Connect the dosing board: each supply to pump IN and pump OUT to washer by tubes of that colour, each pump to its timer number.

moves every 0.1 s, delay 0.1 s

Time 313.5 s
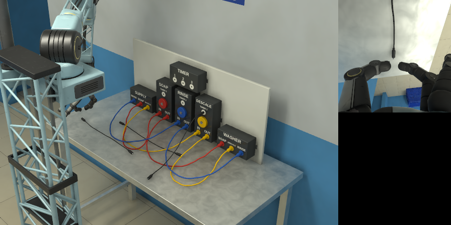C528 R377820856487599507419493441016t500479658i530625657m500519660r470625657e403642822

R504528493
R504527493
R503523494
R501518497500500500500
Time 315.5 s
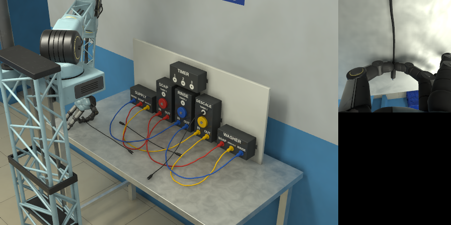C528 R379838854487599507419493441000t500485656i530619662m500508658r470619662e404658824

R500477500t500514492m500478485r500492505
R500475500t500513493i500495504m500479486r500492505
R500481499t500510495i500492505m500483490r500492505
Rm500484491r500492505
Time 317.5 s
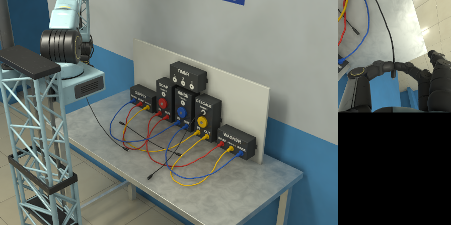C528 R386779844494599513402496480000t500487658i530595676m500508660r470594676e398600805

R515441479499505497500t500522485e489446462
R515442477499505498500e491448459
R519445473499506498500e494451456
R521450469498506498500e495456456
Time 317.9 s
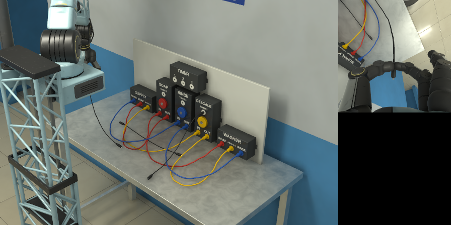C528 R393755834498599513401499489000t500487658i530595676m500508661r470594676e396577788

R522457467497507498500e496463458
R522463466495507498500e496469462
R523469465495507498500e497474465
R524474464494507498500e498478468
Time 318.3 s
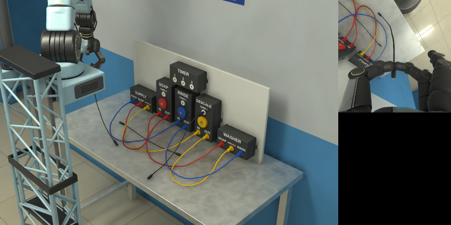C528 R402739820501600509400501499000t500487658i530595676m500508661r470594676e395563771

R525477463494507498500e500481471
R526480462493508499500e502484474
R526484460492508499500
R527486459492508500500
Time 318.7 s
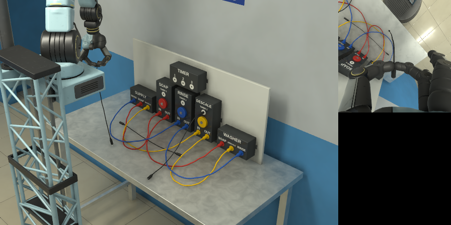C528 R413730804503600500401503510000t500487658i530595676m500508661r470594676e397555759

R527486460491508500500
R527486459491508501500
R527487460492507501500
R528489460493508501500
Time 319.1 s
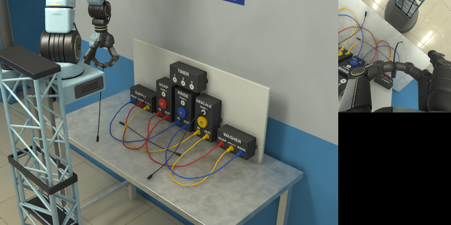C528 R424724786501599489402503521000t500487658i530595676m500508661r470594676e402551750

R531490460495508501500
R536497464497509501500e514497491
R542506472500510500500
R545519485501509498500
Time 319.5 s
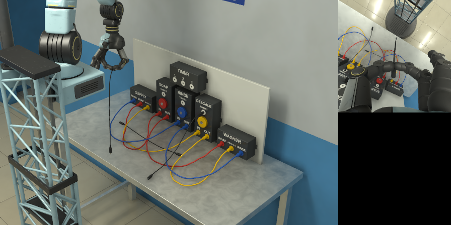C528 R437722773498599486405502532000t500487658i530595676m500508661r470594676e406549744

R546530500501508497500
R545538511501507497500
R543543519502507496500
R541544522504506494500
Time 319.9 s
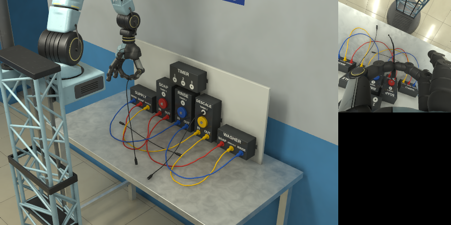C528 R458738775499599489411505545000t500487658i530595676m500508661r470594676e425561761

R540544523506505493500
R540544523506506492500
R541545523506506492500
R540545524505506493500
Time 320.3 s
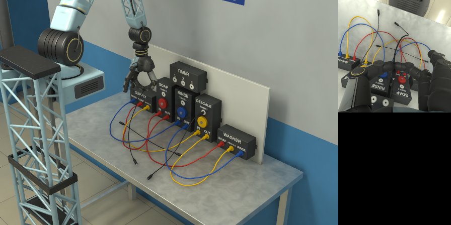C528 R475757784508600495416510553000t500487658i530595676m500508661r470594676e440577775

R540545524505505494500
R540545523504505495500
R540545523504506495500
R538542524503505496500
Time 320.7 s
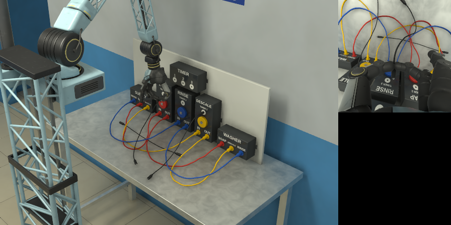C528 R490773793514599498421512560000t500487658i530595676m500508661r470594676e451591782

R534535523502504497500
R529526521502503497500
R523516520
R516507516
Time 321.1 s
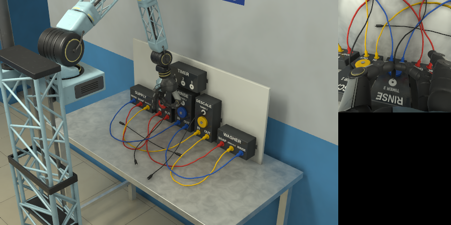C528 R504787802518598499425514565000t500487658i530595676m500508661r470594676e459607790

R508502509t500521485i500499500m500467473
Rt500519487i500499501m500470477r500499501
Rt500516490i500496502m500474482r500496502
Rt500513492i500494503m500479486r500494503
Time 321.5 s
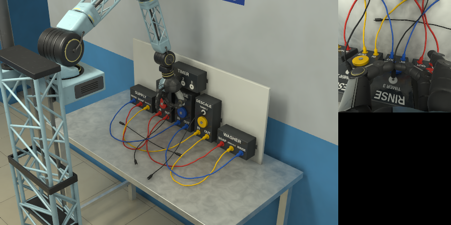C528 R507788805518598500425514565000t500487658i530593677m500508661r470593677e460611791

Rt500511493i500497501m500482488r500497501
Ri500501499r500501500
hold
Ri500503499r500503498
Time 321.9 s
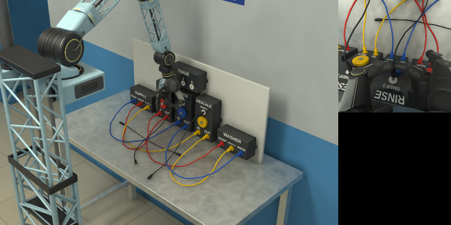C528 R507788805518598500425514565000t500487658i530591677m500508661r470592678e460611791

R501502501
R505505504
R507507507499501500500i500501499r500502499e498512508
R508507507e498511508
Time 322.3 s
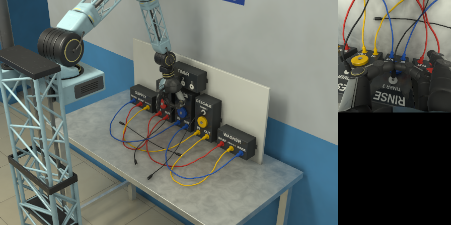C528 R508789806518598500425514565000t500487658i530593677m500508661r470593676e460612791

R506506506e500509505
R506505505e502507502
R505504504e501506502
R503502503e501504501
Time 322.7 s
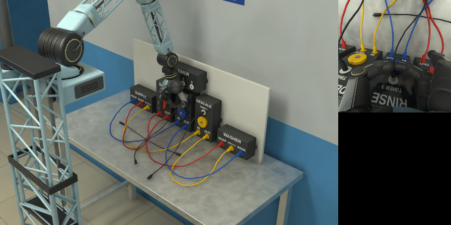C528 R511792809518598499426514565000t500487658i530594676m500508661r470594676e460616794

R501499503501499500500e501499499
R500494503502499498500t500513492m500478486
R500490503504498497500t500515490i500501500m500475482
R499488504504498497500t500518488m500472479
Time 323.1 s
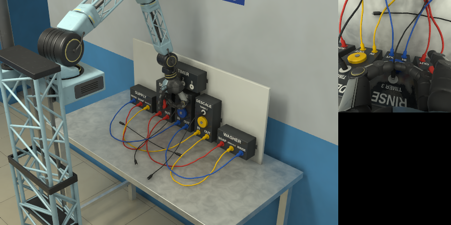C528 R511791809520598501425514565000t500487659i530594676m500508661r470594676e460615794

R500488504504498497500t500520486m500469476
Rt500523483m500466472
Rt500524482m500464470
Rm500464469
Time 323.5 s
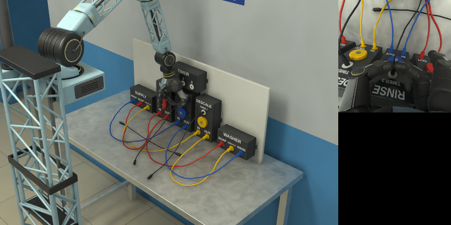C528 R511788810522597505424514564000t500486660i530595676m500508662r470594676e461612791

Rt500525481
hold
hold
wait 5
R501496503501499499500
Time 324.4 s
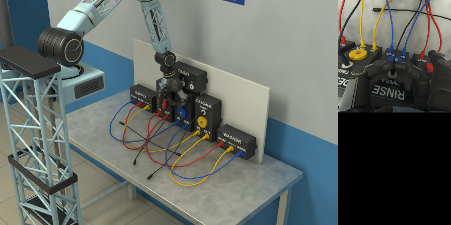C528 R511788810522597505424514564000t500486660i530595676m500508662r470594676e461612791

R502496504503498497500
R504495505504498496500
R506495507504498497500
R507496509
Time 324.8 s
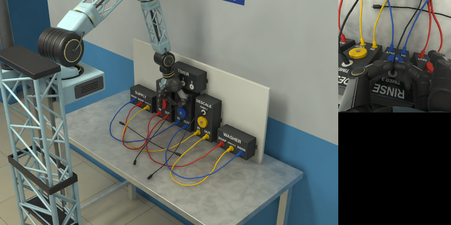C528 R511788810524597508424514563000t500486660i530595676m500508663r470594676e463611789

R507497508
R507498508
R506499508
hold
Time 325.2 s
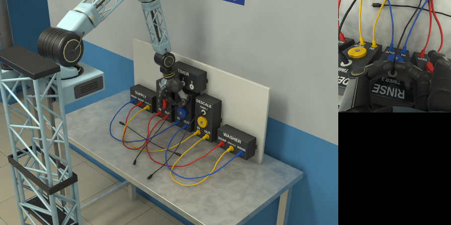C528 R511788810524597509424514563000t500486660i530595676m500508662r470594676e463612789

hold
R504497505t500523483i500502499m500467472r500503499
R501497502t500511491i500514493m500483485r500515493
R501498501t500498496i500517491m500503495r500520488
R500499501t500493498i500521487m500511498r500523485
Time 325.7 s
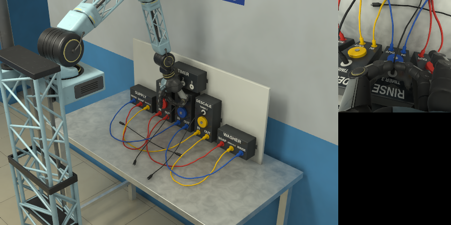C528 R511788810525596509424514563000t500486660i530603672m500508662r470603672e464611788

R500500500t500492498i500516489m500512499
R499499499t500492500i500511491r500511492
R497494496t500496500i500506495m500503500
R493487493t500499500i500505496
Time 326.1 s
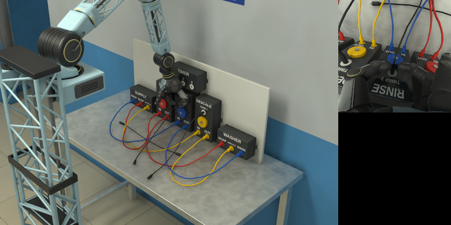C528 R511788810525596510423514563018t500478658i530621661m500520660r470624658e464610788

R488483489t500501500
R485484486r500502498
R487486487
R490490490
